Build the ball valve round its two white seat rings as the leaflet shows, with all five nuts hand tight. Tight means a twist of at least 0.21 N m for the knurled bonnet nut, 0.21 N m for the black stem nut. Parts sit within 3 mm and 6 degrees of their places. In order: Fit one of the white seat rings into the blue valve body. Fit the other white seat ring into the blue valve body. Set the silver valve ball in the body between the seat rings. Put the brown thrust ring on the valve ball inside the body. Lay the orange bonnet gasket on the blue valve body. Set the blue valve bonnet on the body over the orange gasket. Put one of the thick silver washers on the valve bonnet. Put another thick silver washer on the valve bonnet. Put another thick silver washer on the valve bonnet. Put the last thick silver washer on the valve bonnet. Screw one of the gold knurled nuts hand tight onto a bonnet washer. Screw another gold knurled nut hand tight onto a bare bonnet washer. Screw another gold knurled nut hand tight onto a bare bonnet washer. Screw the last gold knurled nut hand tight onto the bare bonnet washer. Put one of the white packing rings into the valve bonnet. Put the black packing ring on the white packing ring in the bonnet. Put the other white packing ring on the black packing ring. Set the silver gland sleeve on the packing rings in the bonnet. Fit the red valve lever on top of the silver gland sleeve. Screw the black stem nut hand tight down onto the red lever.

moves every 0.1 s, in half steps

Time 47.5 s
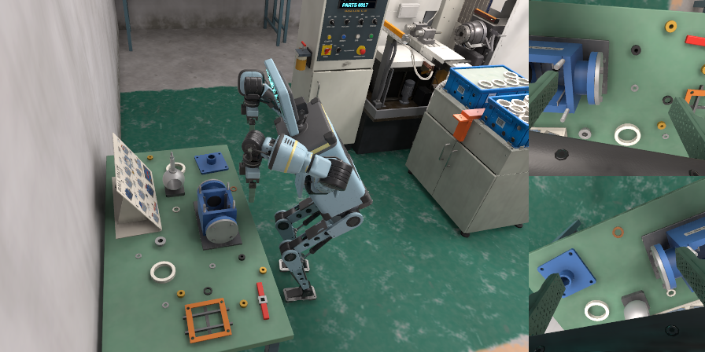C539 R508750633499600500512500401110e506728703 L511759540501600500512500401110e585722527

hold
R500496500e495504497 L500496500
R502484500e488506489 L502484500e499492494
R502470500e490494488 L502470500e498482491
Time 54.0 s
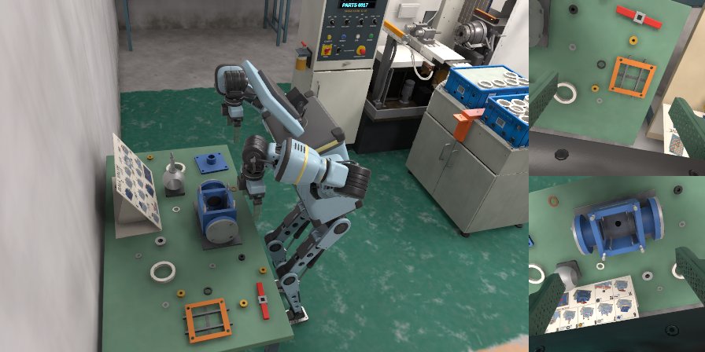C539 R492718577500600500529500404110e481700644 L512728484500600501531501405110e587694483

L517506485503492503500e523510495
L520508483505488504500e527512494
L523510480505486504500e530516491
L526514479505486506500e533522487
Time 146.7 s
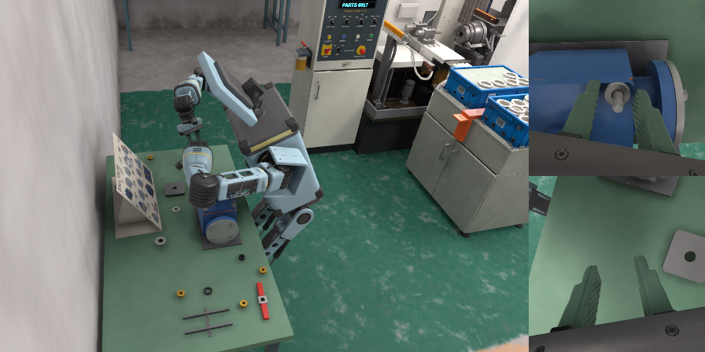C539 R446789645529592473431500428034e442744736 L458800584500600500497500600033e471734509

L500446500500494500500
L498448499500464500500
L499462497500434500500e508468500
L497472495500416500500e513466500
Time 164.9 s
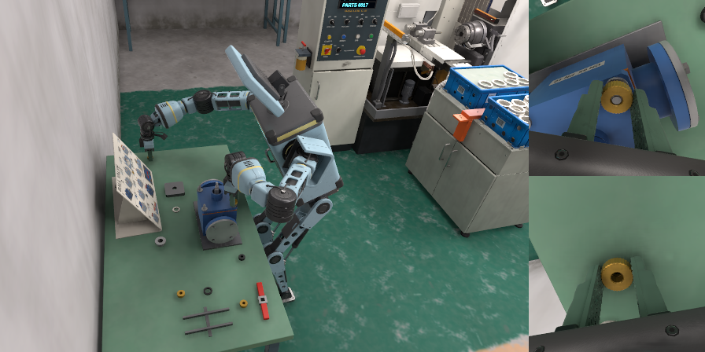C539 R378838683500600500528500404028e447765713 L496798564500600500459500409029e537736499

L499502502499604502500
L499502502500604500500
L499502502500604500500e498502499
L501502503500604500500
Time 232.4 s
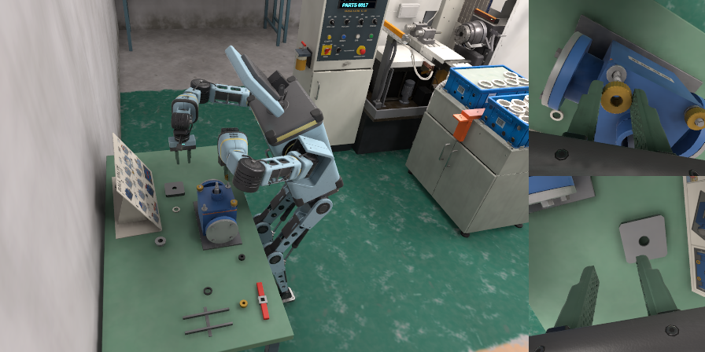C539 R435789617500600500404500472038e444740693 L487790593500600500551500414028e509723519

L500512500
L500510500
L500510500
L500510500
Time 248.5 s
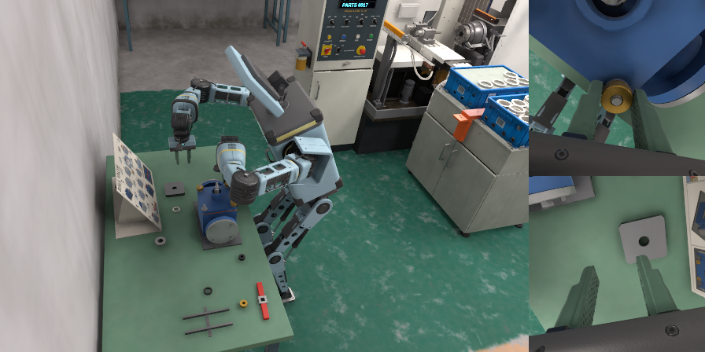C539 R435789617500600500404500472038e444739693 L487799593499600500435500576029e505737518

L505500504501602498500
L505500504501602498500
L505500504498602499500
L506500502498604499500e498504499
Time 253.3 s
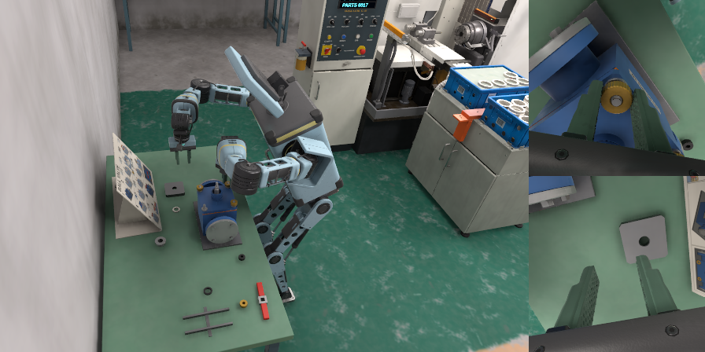C539 R435789617500600500404500472038e444740693 L488799593500600500578500437029e507727520

L502500501499602502500
L500500500500604500500e499508497
L500500500500604500500
L499500502500602500500
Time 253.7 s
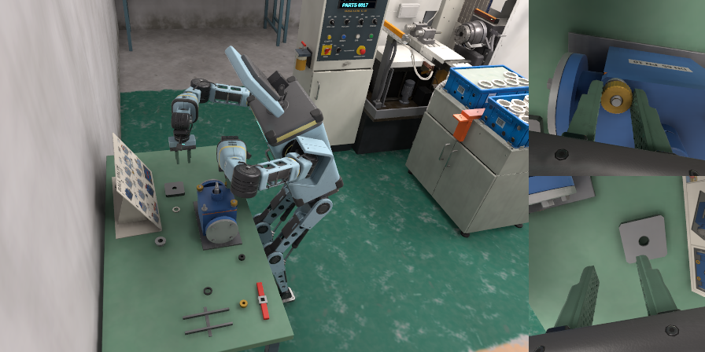C539 R435789617500600500404500472038e444739693 L488799593500600500510500401029e506730519

L499500502499602502500e497508503
L499500502499602502500
L501500503499602502500
L501500504500602500500
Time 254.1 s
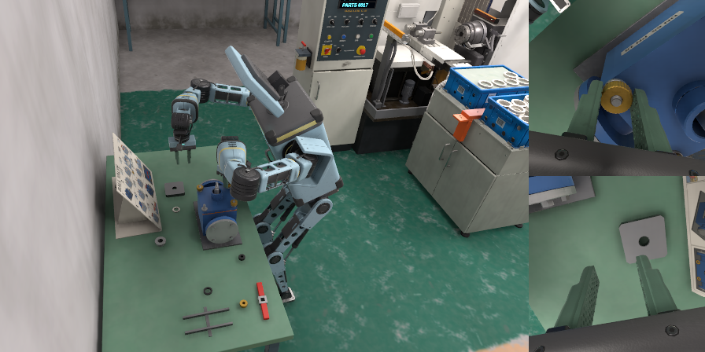C539 R435789617500600500404500472038e444739693 L488799593500600500445500416029e506732518

L501500504498602499500e495504503
L501500504499602502500
L501500504500604500500
L503500505500604500500e498506499
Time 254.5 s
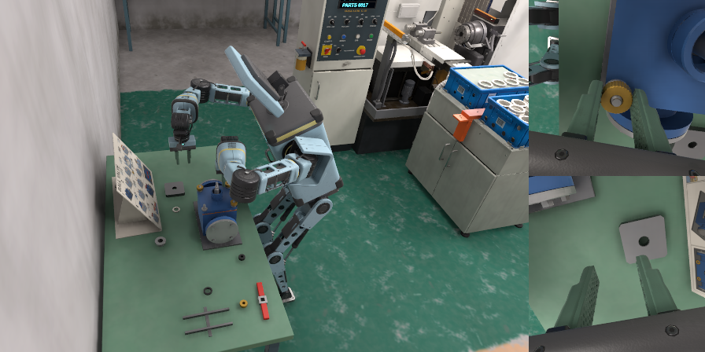C539 R435789617500600500404500472038e444739693 L487799593500600500402500479029e506735518

L503500505500602500500
L503500505500602500500
L503500505500602500500e498508499
L505500506500602500500
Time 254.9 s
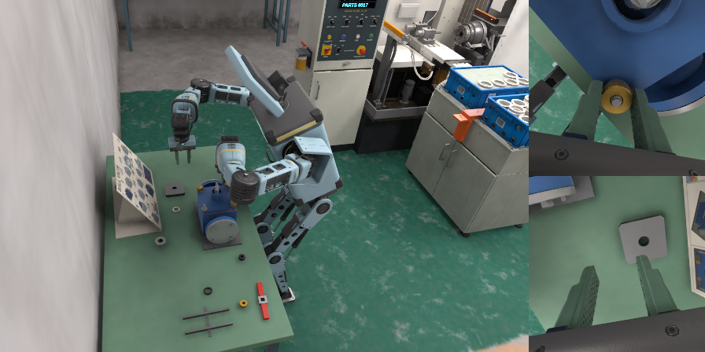C539 R435789617500600500404500472038e444739693 L487799593499600499421500562029e505736518

L505500504500604500500
L505500504501604498500e501506496
L505500504501602498500
L505500504501602498500
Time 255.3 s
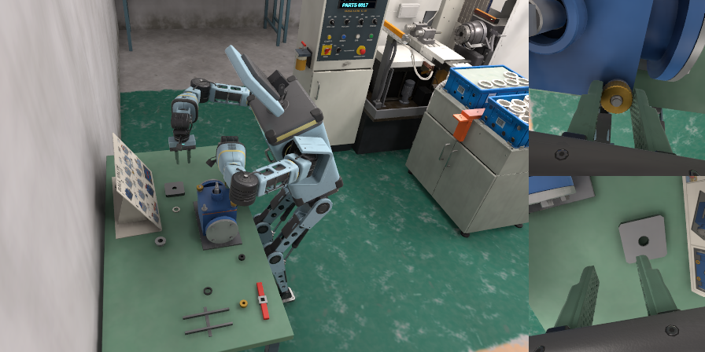C539 R435789617500600500404500472038e444739693 L487799593499600500488500599029e505738518

L506500502499602497500
L506500502498602499500e497504501
L506500502498604499500
L506500502498604499500
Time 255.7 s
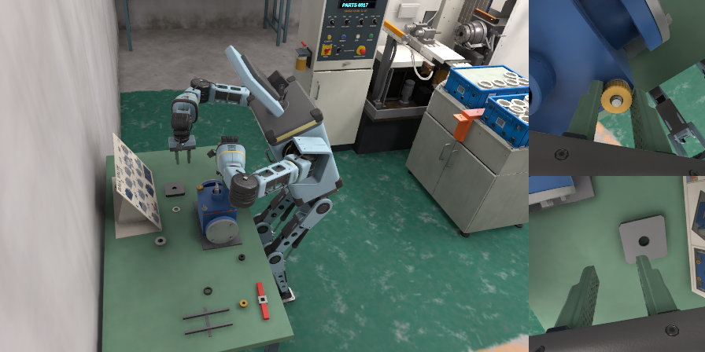C539 R435789617500600500404500472038e444739693 L487799593499600500562500579029e505740518

L504500501498592499510e498504499
L504500499500536500509
L502500501500472500500
L500500500500430500500
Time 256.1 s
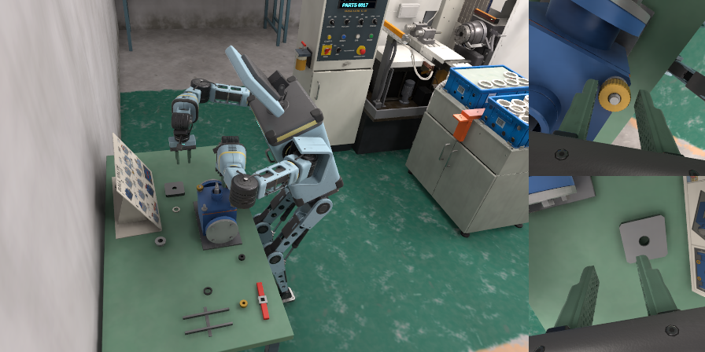C539 R435789617500600500404500472038e444739693 L488799593499600500581500559038e505740518

L498500499501408498500e499492504
L500500500501398498500
L500500500500396500500
L500500500500398500500e502488501
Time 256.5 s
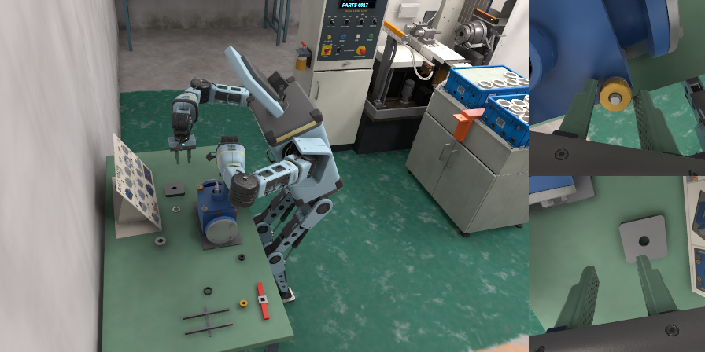C539 R435789617500600500404500472038e444739693 L488799593500600500520500598038e505739518

L500500500500398500500
L500500500500398500500
L500500500500398500500
L500500500500398500500e503486499
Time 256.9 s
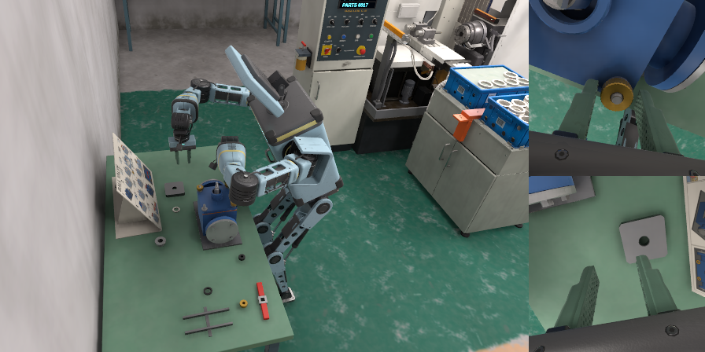C539 R435789617500600500404500472038e444739693 L488799593500600500453500589038e505738518

L500500500502398501500
L500500500500398500500
L502502501501398498500
L500500500500398500500e500490500
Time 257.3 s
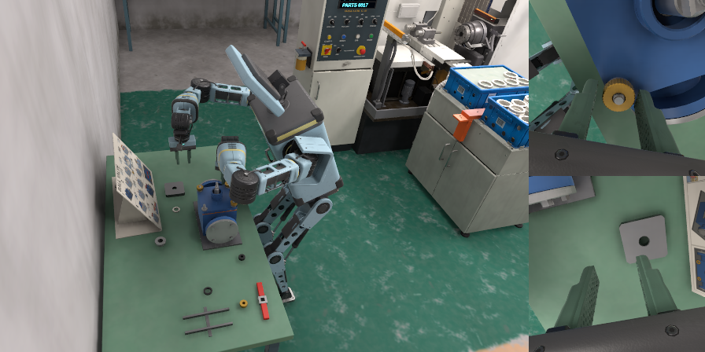C539 R435789617500600500404500472038e444739693 L488799594500600500402500521038e505736518

L500500500500398500500
L500498500502398501500e504486501
L498496499502398501500
L500500500501398498500
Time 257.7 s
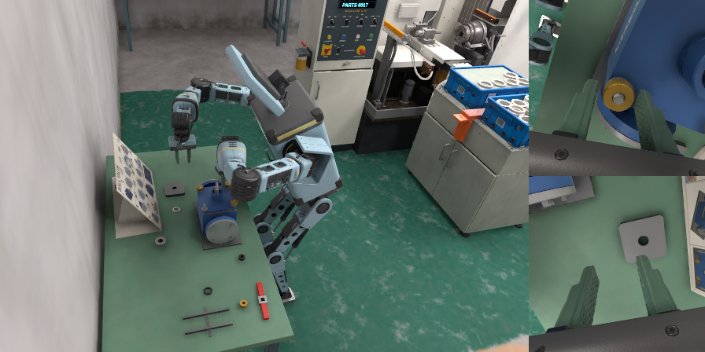C539 R435788617500600499404500472038e445738693 L488799593499600500416499446038e506733519

L500504500501398498500e500492500
L500500500500398500500
L500498500500398500500
L500500500500398500500e500488500
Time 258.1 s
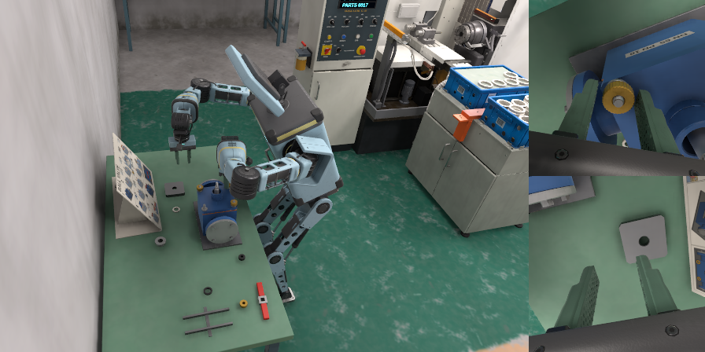C539 R435789617500600500404500472038e444739693 L488799593500600500479500402038e506731519

L500500500502398501500
L502500501502398501500
L500498500500398500500
L500502500501398498500e501486504
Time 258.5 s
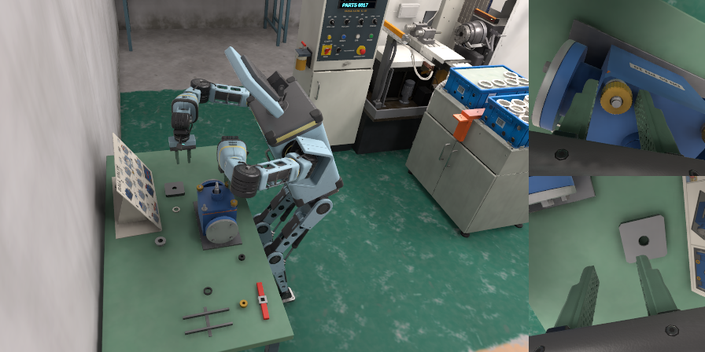C539 R435789617500600500404500472038e444739693 L488799593500600500554500416038e506730519

L498500499502398501500
L500500500502398501500
L502500501501404498500
L500498500500440500500
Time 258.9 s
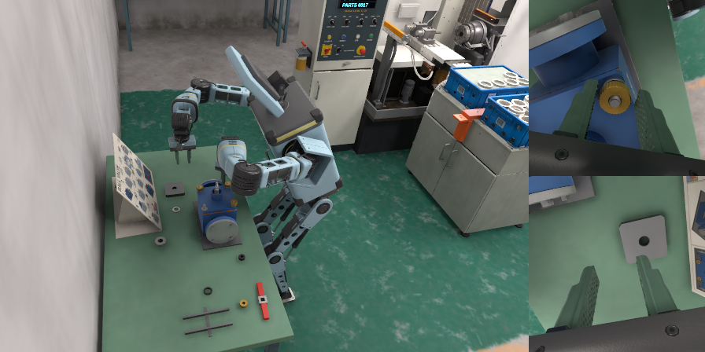C539 R435789617500600500404500472038e444739693 L488799593500600500597500477038e506727520

L500500500500480500500
hold
hold
L500500500500524500462e499498504
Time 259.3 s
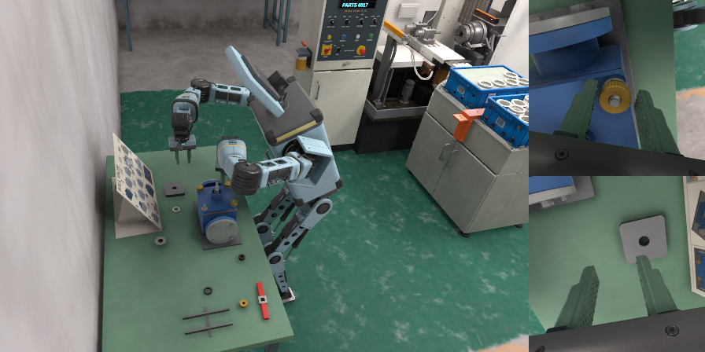C539 R435789617500600500404500472038e444739693 L488799593500600500599500485038e506727520

L500500500500550500500
L500500500500576500500
L502502501500596500500e497510497
L502502501500606500500
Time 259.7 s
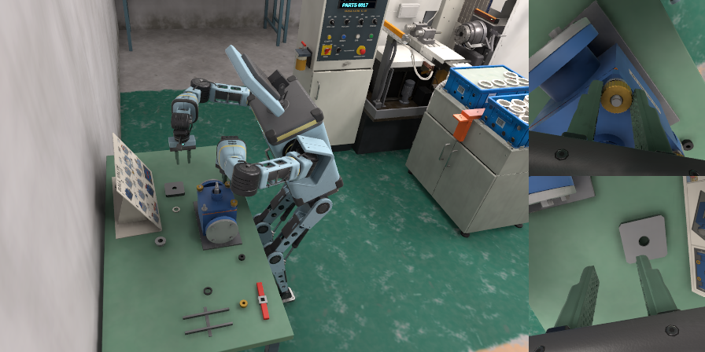C539 R435789617500600500404500472038e444739693 L488799593500600500577500436029e506728520

L502502501498606499500
L500502500497606501500e496506499
L500502500500606500500
L499502502500606500500
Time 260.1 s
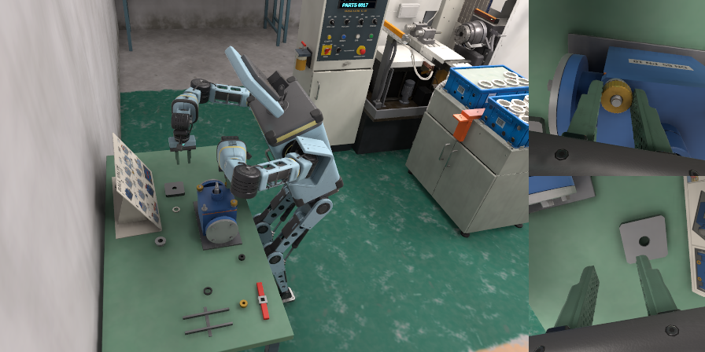C539 R435789617500600500404500472038e444739693 L488799593500600500507500400029e506731519

L499502502500606500500e497506503
L501502503499606502500
L501502503499608502500
L501502504498608499500
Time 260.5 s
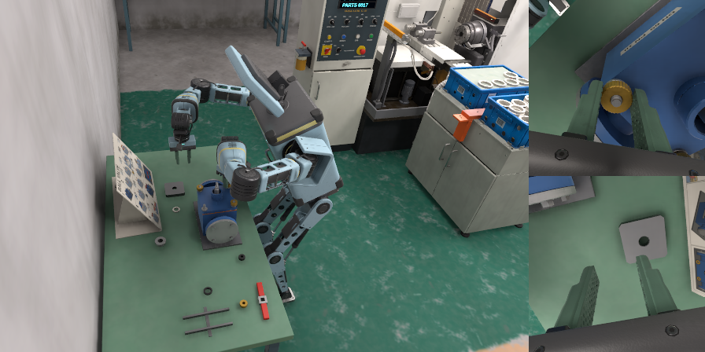C539 R435789617500600500404500472038e444739693 L488799593500600500433500426029e506733518

L501502504498606499500e496506501
L501502504500606500500
L503502505500606500500
L503502505500606500500
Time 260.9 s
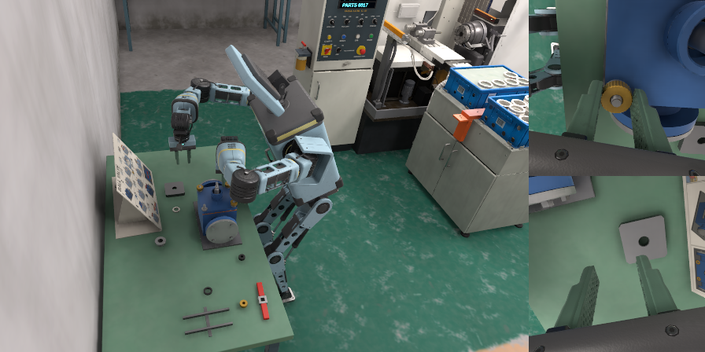C539 R435789616500600500404500472038e444739693 L487799593500600499400500497029e506735518

L503502505502604501500e500504500
L503502505502586501500
L505502506502566501500
L505502506502558501500
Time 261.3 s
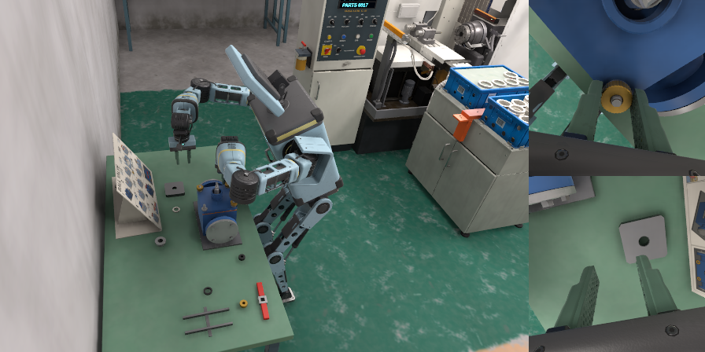C539 R435789617500600500404500472038e444739693 L487799593500600499419500558029e505736518

L505502506500556500500
L505502504500554500500
L505502504501554498500
L505502504501556498500
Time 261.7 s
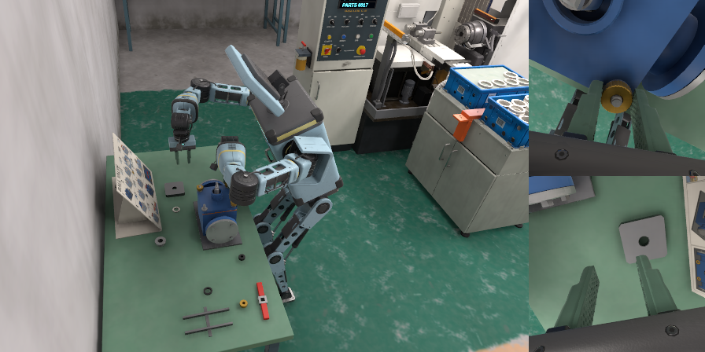C539 R435789617500600500404500472038e444739693 L487799593499600499449500586029e505737518

L505502504501556498500e498502499
L505502504501556498500
L505502504501556498500
L505502504501556498500
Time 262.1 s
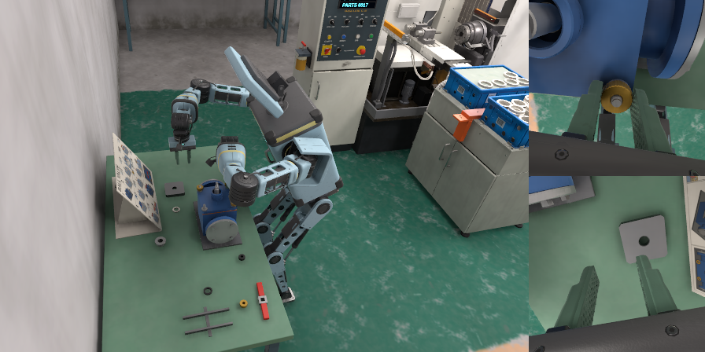C539 R435789617500600500404500472038e444739693 L487799593499600500489500599029e505738518

L506502502501554498500e499502504
R500500500 L500500500500484500500
hold
hold
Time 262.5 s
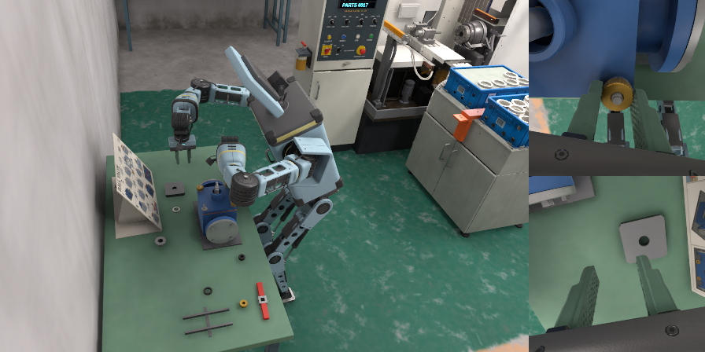C539 R435789617500600500404500472038e444739693 L488799593500600500492500600029e505738518

hold
hold
L496500501499514502500
L496500501499530502500
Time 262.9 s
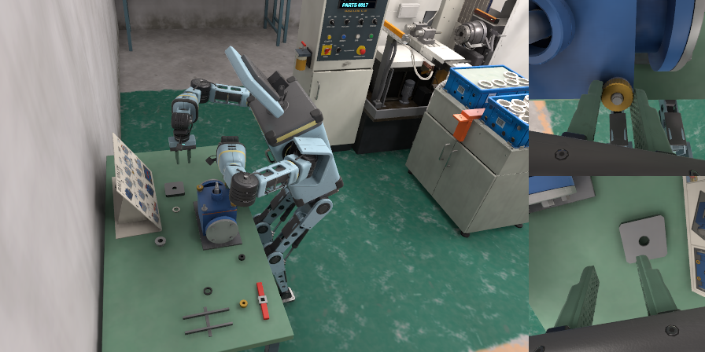C539 R435789617500600500404500472038e444739693 L487799593499600500499500600029e505738518

L497500501500536500500
L497500501500538500500
L498500499500540500500
L500500500500536500500
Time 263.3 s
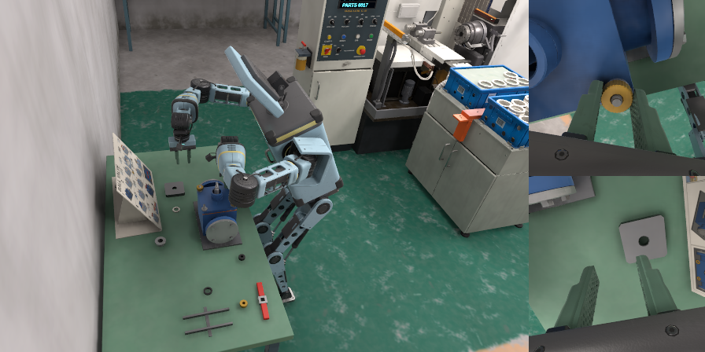C539 R435789617500600500404500472038e444739693 L487799593500600500526500597028e505739518

L500500500500522500500
hold
hold
L500500500500504500510
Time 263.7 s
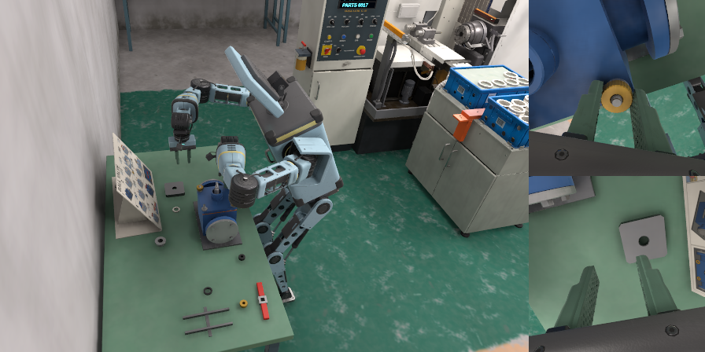C539 R435789617500600500404500472038e444739693 L487799593499600500532500595031e505740518

hold
hold
hold
L500496500
L500474500500498500500
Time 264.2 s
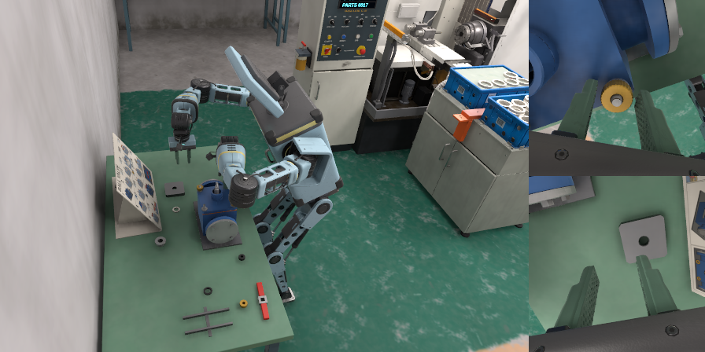C539 R435789617500600500404500472038e444739693 L487799593500600500533500594038e505740518

L500450500500490500500
L501450496500462500500e511460499
L503464490502432501500
L506474481502416501500
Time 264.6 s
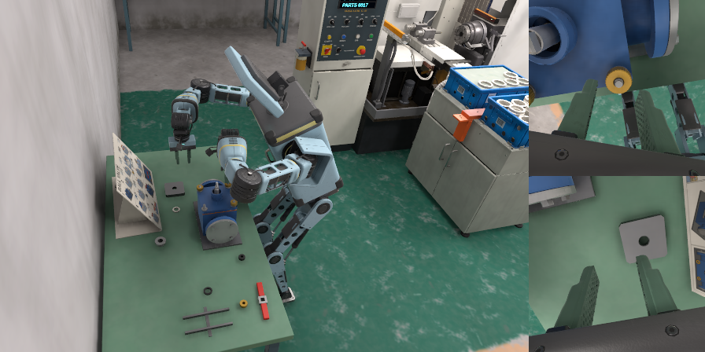C539 R435789617500600500404500472038e444739693 L487789592499600500505500600038e507733517

L509480471500410500500
L511486466501408498500e536480478
L511490464503408499500e542484473
L510490463500408500500e539488475
